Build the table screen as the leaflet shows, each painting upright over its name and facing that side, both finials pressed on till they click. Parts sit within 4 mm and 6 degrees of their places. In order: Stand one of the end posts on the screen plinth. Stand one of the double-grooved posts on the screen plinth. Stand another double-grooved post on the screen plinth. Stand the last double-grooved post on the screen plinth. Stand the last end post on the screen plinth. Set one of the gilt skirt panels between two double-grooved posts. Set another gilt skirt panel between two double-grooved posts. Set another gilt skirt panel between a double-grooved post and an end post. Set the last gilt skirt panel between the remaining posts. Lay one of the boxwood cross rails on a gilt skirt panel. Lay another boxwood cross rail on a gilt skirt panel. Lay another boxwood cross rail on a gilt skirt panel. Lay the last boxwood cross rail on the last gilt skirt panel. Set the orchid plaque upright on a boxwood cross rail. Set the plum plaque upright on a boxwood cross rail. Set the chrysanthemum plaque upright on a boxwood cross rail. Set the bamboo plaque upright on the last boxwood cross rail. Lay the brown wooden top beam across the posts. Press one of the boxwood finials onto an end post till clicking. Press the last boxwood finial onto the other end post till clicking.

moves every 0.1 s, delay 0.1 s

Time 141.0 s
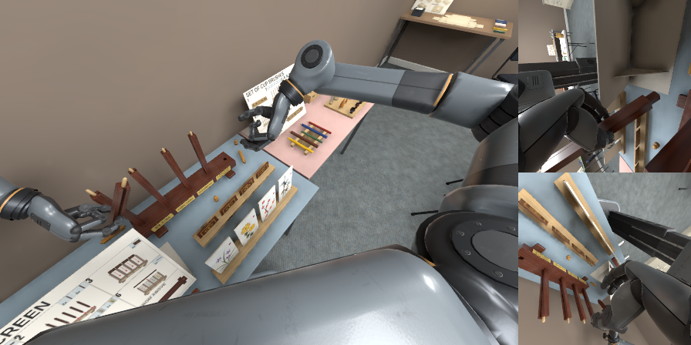C555 R490579343407534514515570431046t517516624i526578624m506578624r487540567e602539305 L408604295557560557449471581015t517468623i525436624m506437624r486458556e378519217 E488555

L536485533519510491500
L536485534520509491500
L537484535519509491500
L537484535519510492500
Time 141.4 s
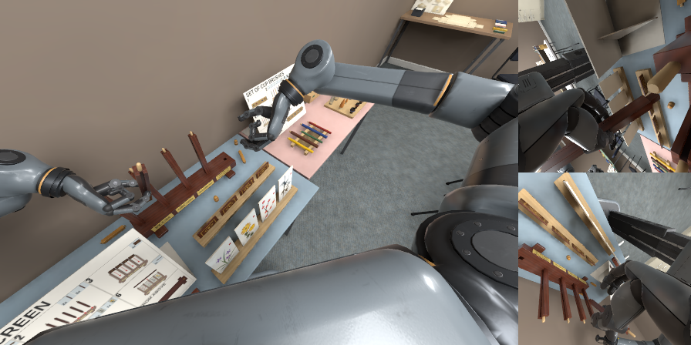C555 R490579343407534514515570431046t517516624i526578624m506578624r487540567e602539305 L425596311572534560457454577015t517468623i525436624m506437624r486458556e372545220 E488555

L537486534519510492500
L537488535517509493500
L537491536514509495500
L537497537510510498500
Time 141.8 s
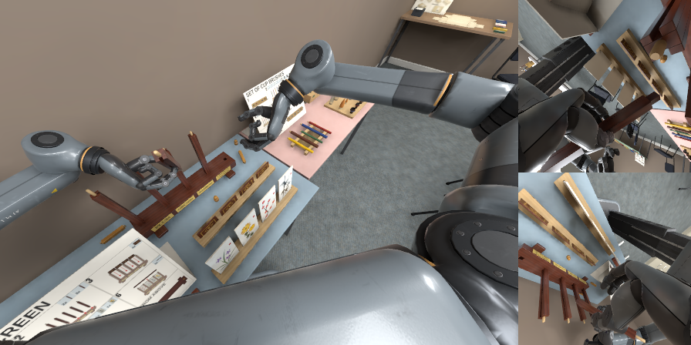C555 R490579343407534514515570431046t517516624i526578624m506578624r487540567e602539305 L441590326584509554462439569015t517468623i525436624m506437624r486458556e374565235 E488555

L536502538506510501500
L536506539503510503500
L534507537502510505500
L522505522501506504500
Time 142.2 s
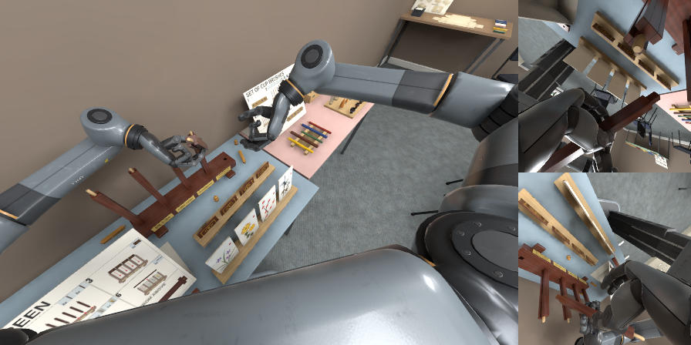C555 R490579343407534514515570431046t517516624i526578624m506578624r487540567e602539305 L458591343591507540475432569015t517468623i525436624m506437624r486458556e384572260 E488555

L507501506
hold
hold
hold
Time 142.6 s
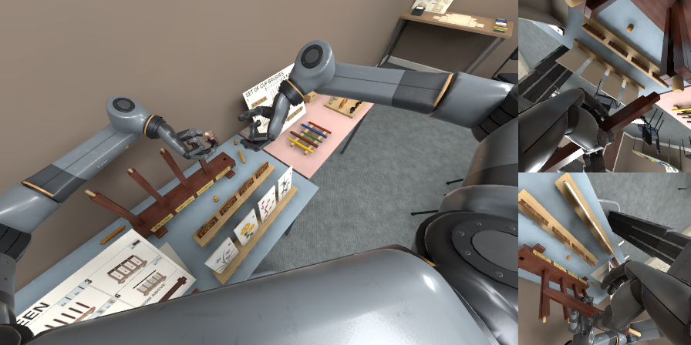C555 R490579343407534514515570431046t517516624i526578624m506578624r487540567e602539305 L461592346593509537479431570015t517468623i525436624m506437624r486458556e385572263 E488555

hold
L500500502
R501500501 L500500501
R500500500
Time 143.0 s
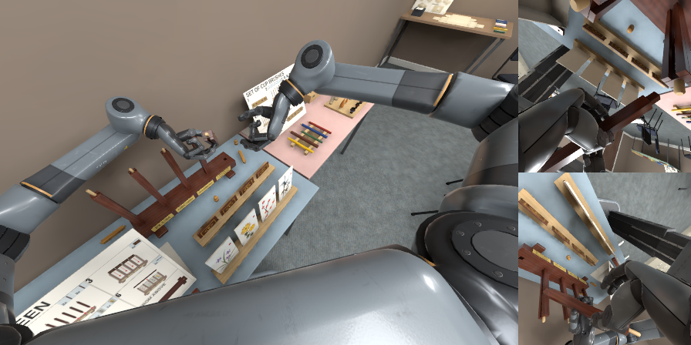C555 R490579343407534514515570431046t517516624i526578624m506578624r487540567e602539305 L461592347592509537479431570015t517468623i525436624m506437624r486458556e385572263 E488555

hold
hold
hold
L513503515500504502500
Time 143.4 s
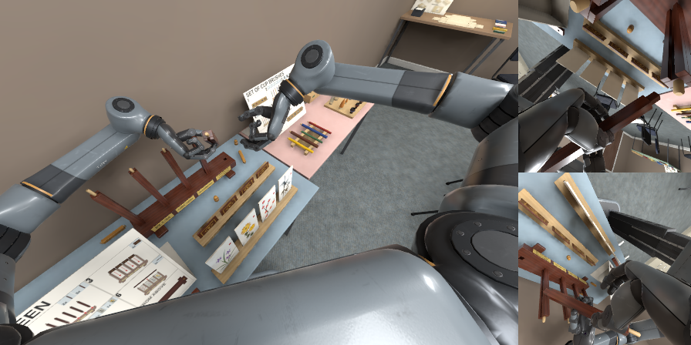C555 R490579343407534514515570431046t517516624i526578624m506578624r487540567e602539305 L461592347592509537479431570015t517468623i525436624m506437624r486458556e385572263 E488555

L524506527501507504500
L524505525501506503500
L516503516500504502500t503470487
L507501507
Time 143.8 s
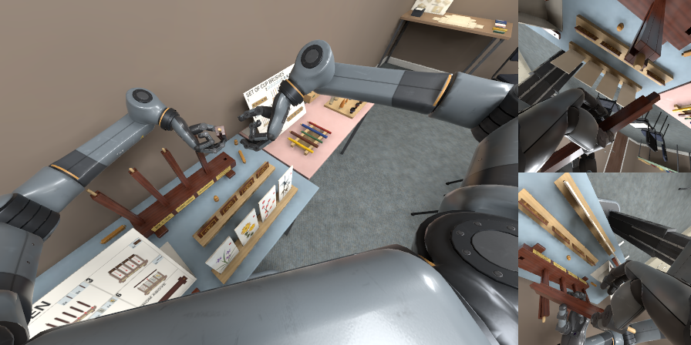C555 R490579343407534514515570430046t517516624i526578624m506578624r487540567e602539305 L469594355595512529487430571015t517468623i525436624m506437624r486458556e394571276 E488555

hold
hold
hold
hold
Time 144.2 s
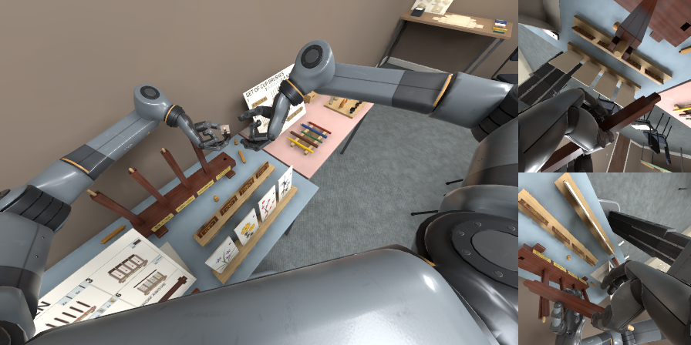C555 R490579343407534514515570431046t517516624i526578624m506578624r487540567e602539306 L470594357595512528488430571015t517468623i525436624m506437624r486458556e396571278 E488555

hold
hold
hold
R499499498 L499499498
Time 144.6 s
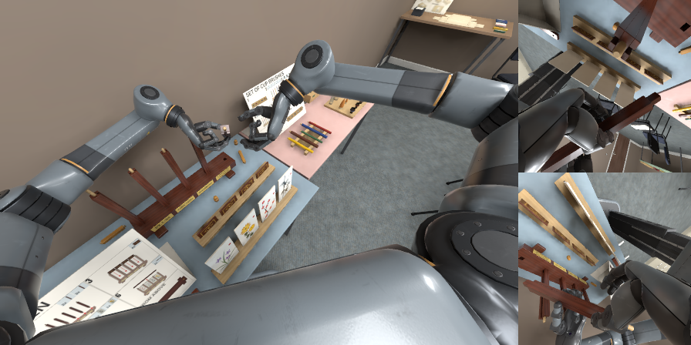C555 R490579343407534514515570431046t517516624i526578624m506578624r487540567e602539305 L470594357595513529488430571015t517468623i525436624m506437624r486458556e395571277 E488555

R499499498 L500499498
hold
hold
R497500500 L500500499
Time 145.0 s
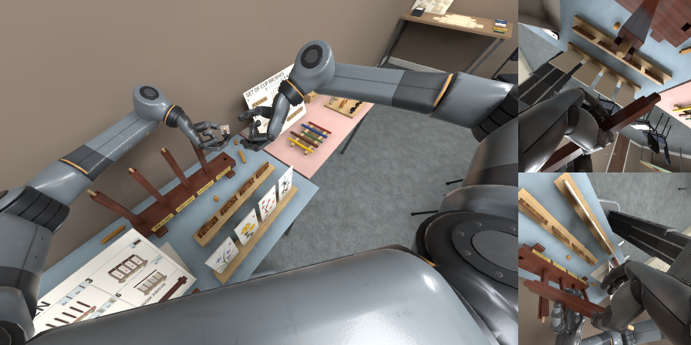C555 R490579343407534514515570431046t517516624i526578624m506578624r487540567e602539305 L470594356595513529488430571015t517468623i525436624m506437624r486458556e395571277 E488555

R493502500499500501500
R487504502
R484505503499501501500
R483505503499501501500
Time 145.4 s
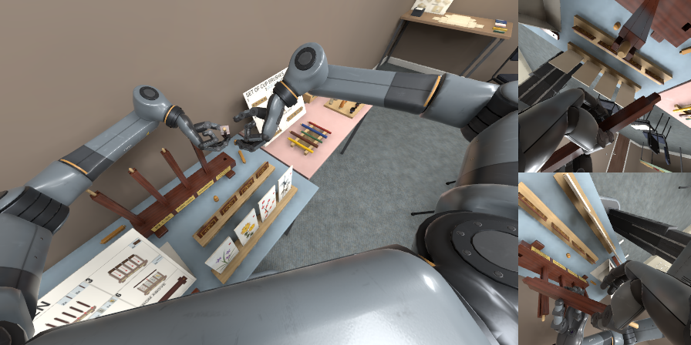C555 R486580343407533514514570430046t517516624i526578624m506578624r487540567e600541307 L470594356595512529488430571015t517468623i525436624m506437624r486458556e395571277 E488555

R484504503t500504500i500498500m500497500 L500499500
R487504502t500507500i500495500m500495500
R489503501500500500500
R492502501t500505500i500496500m500495500
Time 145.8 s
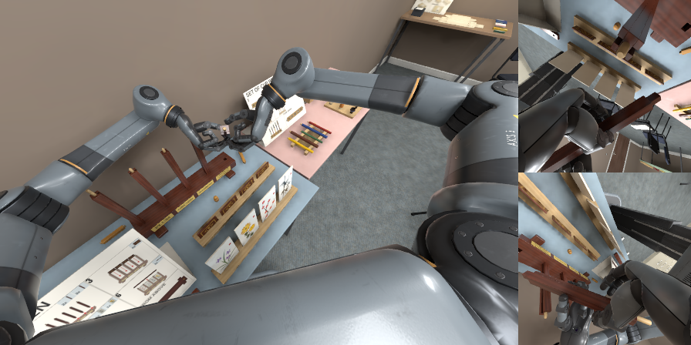C555 R479582344407533514514569429036t517521624i526574624m506574624r487540567e594543312 L470594356595512529488430571015t517468623i525436624m506437624r486458556e395571277 E488555

R495502501t500504500i500496500m500495500
Rt500504500i500496500m500495500
Rt500504500i500496500m500495500
Rt500504500i500496500m500495500
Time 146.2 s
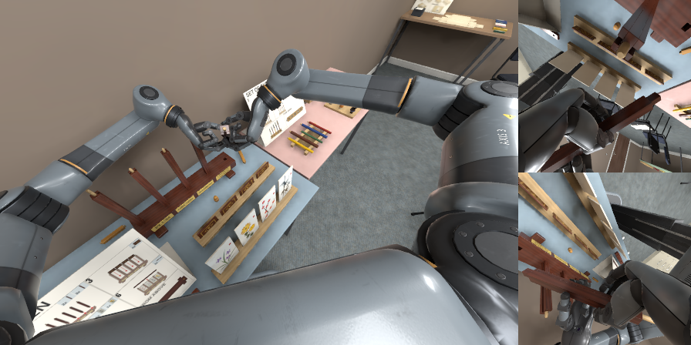C555 R477583345407533514514569429027t517526624i526570624m506568624r487540567e593544313 L470594356595512529488430571015t517468623i525436624m506437624r486458556e395571277 E488555

Rt500504500i500496500m500495500
Rt500504500i500496500m500495500
Rt500502500i500496500m500498500
Rt500499500i500496500m500501500
Ri500495500
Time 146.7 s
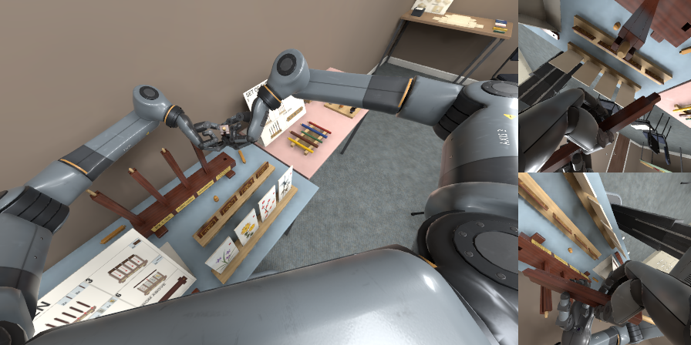C555 R477583345407533514514569429021t517527624i525564625m506565625r487540567e593544313 L470594356595512529488430571015t517468623i525436624m506437624r486458556e395571277 E488555

Rt500508498i500498499m500495498
Rt502523493i499492497m500489496r500500498
Rt504534487i499487495m500484493r500500497
Rt504535485i499484494m500484492
Rm500483492r500500497
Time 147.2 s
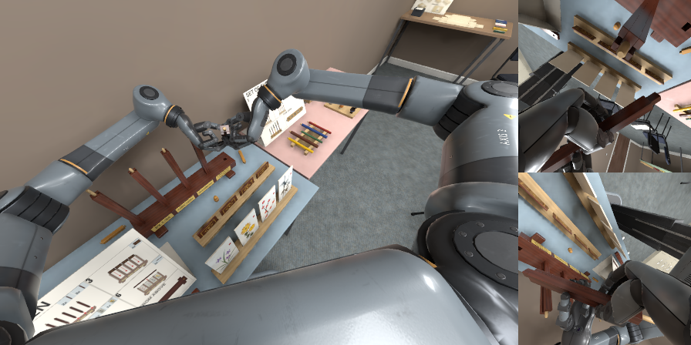C555 R477583345407533514514569429016t517531623i525563624m506563624r487540564e593544313 L470594356595512529488430571015t516468623i525436624m506436624r486458556e395571277 E488555

Rr500500497
Rt505533486 Lt503477491i499514495m500512495
Rr500500497 Lt501492498i500505499m500504499
Lt500501500i500499500m500499500
Lt500501500
Rr500501498 Lt500501500i500498500m500498500
Lt500502500i500498500m500498500
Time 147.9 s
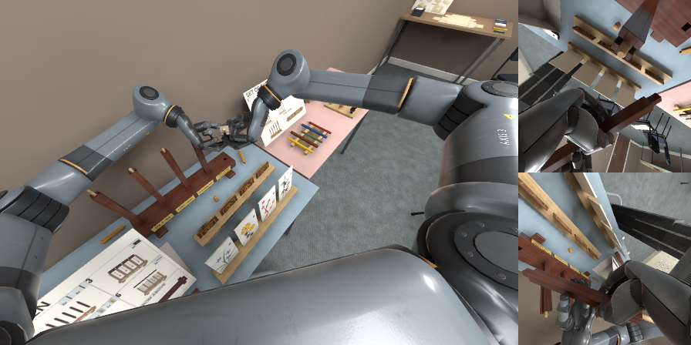C555 R477583345407533514514569429016t516531623i525563624m506563624r487540559e593544313 L470594356595512529488430571020t516471623i525434625m506435624r486458556e395571277 E488555

Lt500507500i501494500m500494500r500501502
Rr500501499 Lt500512500i501488500m500487500r500501505
Lt500511500r500501505
Li501495500m500494500r500501506
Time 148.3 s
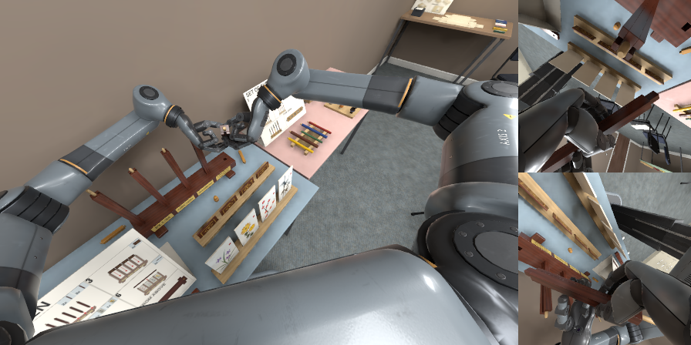C555 R477583345407533514514569429016t517531623i525563624m506563624r487541558e593544313 L470594356595512529488430571037t516479624i526426625m506425624r487459560e395571277 E488555

Ri499483494r500501499 Lm500500501r500501505
Lm500501500r500501504
Lm500501500r500500503
hold
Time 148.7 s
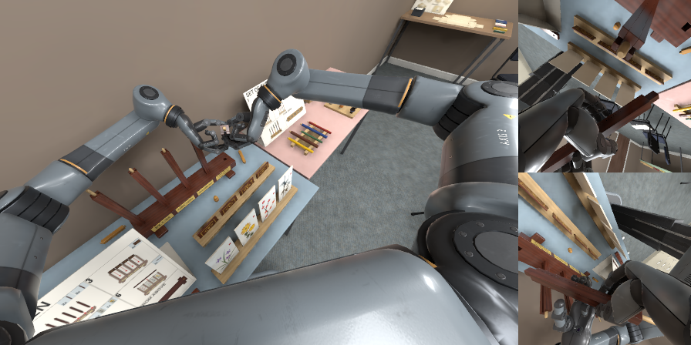C555 R477583345407533514514569429016t517531623i525563624m506563624r486543557e593544313 L470594356595512529488430571044t516484623i526423625m506423625r487460566e395571277 E488555

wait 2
L499500499
L496499498
L492498497
L486498495499500500500
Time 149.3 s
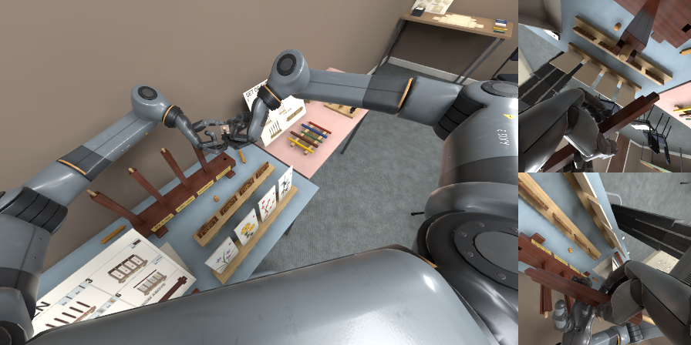C555 R477583345407533514514569429016t517531623i525563624m506563624r486543556e593544313 L469594356595512529488430571044t516484623i526423625m506423625r487460567e394571276 E488555

L481496494499499500500
L479489493497496498500
L480481491494492496500
R500499499 L485470490491486495500
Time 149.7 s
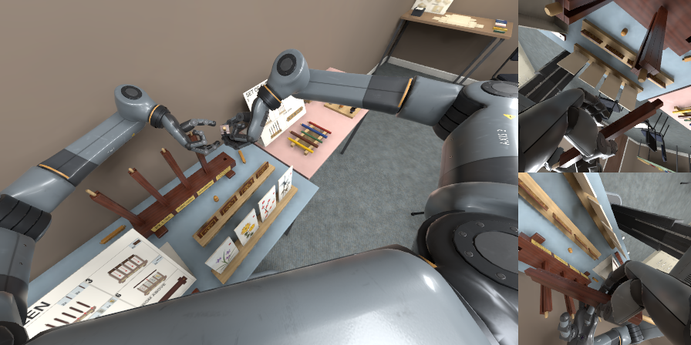C555 R477583345407533514514569429016t517531623i525563624m506563624r486543556e593544313 L461590353594512533483433573044t516484623i526423625m506423625r487460567e390570272 E488555

R500500500499501500500 L489462490488482493500
R498502503497503501500 L491457489486480492500
R496506509495506501500 L491454489485478491500
R492512518491511502500 L492453490485478491500
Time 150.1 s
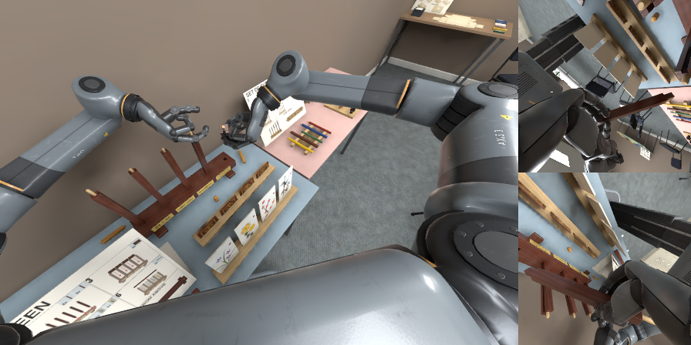C555 R477583346407533516511567426016t517531623i525563624m506563624r486543556e593544313 L455573349582511556456450575044t516484623i526423625m506423625r487460567e382567261 E488555

R488517525487515503500 L492454490485478491500e484479472
R485520530484518504500 L491456490484478491500e485474471
R484521532483520505500 L490460489485478491500
R484522532482521505500 L487469486485478490500
